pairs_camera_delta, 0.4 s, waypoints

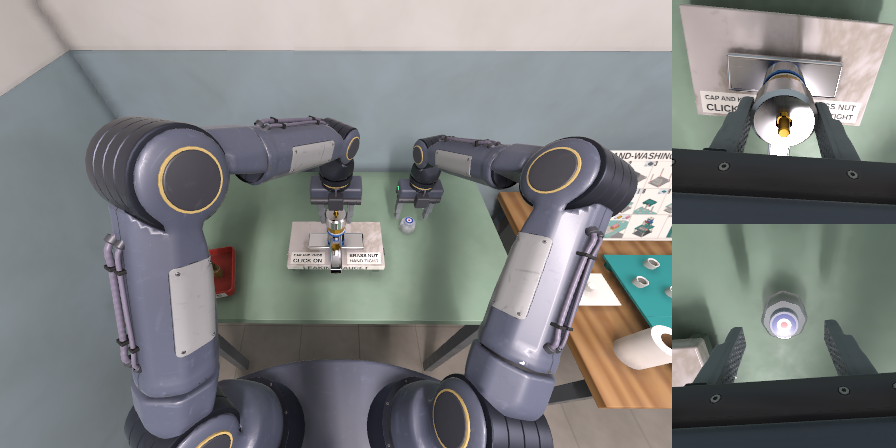R 220 -28 809, 0 61 79, 100 0 0, 72. L 0 -16 684, 0 61 79, 100 1 -1, 53. Base. Head 0 52. Camera 690, 0 -61 -79

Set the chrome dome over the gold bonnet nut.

L: position x=+0 y=+3 z=+5 grip=-10 | base forward=+0 left=+0 turn_left=+0.0 | head pan=-0.1 tilt=-0.1
